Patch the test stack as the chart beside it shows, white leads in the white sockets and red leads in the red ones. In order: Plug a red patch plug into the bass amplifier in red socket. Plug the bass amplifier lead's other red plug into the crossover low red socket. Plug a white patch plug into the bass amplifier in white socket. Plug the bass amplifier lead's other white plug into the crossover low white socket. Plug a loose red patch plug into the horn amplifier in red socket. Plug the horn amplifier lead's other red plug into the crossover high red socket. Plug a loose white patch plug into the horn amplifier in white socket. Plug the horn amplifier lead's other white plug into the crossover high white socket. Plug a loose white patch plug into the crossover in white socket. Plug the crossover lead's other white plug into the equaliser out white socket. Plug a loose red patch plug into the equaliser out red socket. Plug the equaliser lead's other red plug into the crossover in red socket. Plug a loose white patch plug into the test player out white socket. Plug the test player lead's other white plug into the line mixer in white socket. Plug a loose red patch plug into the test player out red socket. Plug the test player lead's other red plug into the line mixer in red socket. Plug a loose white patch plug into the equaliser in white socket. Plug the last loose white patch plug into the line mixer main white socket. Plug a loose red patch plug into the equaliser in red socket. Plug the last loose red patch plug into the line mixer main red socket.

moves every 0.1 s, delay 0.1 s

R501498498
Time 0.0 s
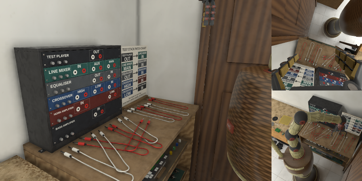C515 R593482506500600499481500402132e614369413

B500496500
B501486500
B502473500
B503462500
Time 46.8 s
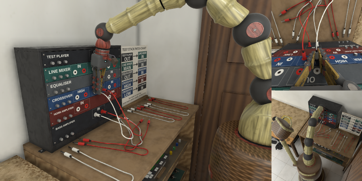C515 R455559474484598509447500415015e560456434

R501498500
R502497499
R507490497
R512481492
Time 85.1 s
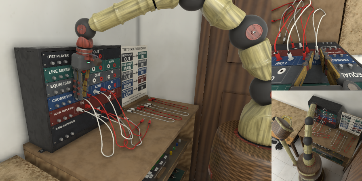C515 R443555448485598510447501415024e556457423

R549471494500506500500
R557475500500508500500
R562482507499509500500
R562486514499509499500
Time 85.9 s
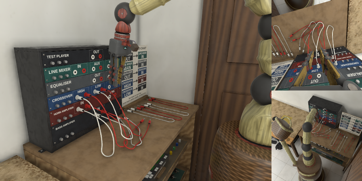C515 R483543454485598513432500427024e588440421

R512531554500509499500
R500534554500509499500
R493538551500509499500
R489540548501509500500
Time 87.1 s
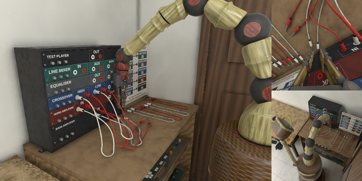C515 R480588503491598515412500452024e562462447

R499509500
hold
hold
hold
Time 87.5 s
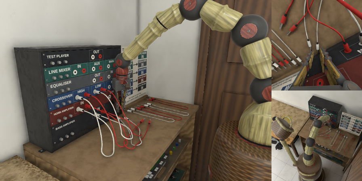C515 R478593504491598516412500452024e560465449

hold
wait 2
R501498498
hold
hold
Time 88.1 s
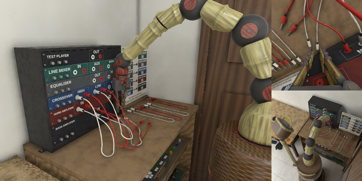C515 R478593503491598516412500452024e560465449

R500498499
hold
hold
R503502495510500505500
R505506492519500509500e507491478
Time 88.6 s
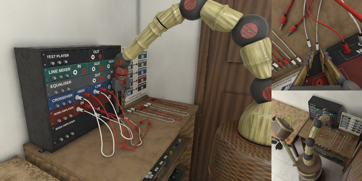C515 R478593503491598516412500452024e560465449

R506508486521500511500e508493476
R502507487518499511500
R501515490513499508500
R501520494509500505500
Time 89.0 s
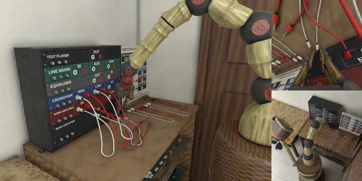C515 R480597500479589540412500452024e563463440

R501522497505500503500
R501519498
R501512499
R501506500
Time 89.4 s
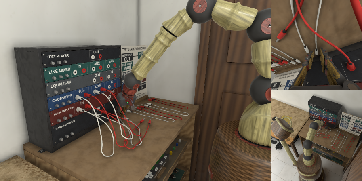C515 R480605499474584547413500451024e563470438

R501501500
hold
hold
R501501500500500500476
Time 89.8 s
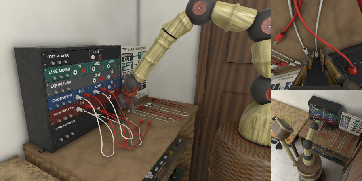C515 R480607498474584547413500451024e563471438

hold
hold
hold
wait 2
R502500500500500499500
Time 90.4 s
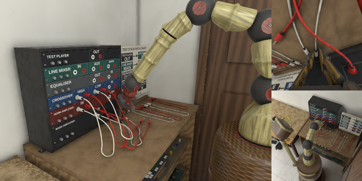C515 R479607498473584547413499451017e563471438

hold
hold
hold
hold
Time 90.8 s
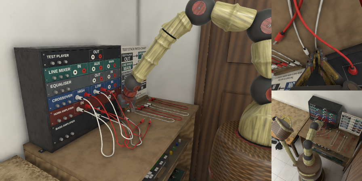C515 R480606498474584547413500451002e563471438

R501500501
R503496501
R503494501
hold
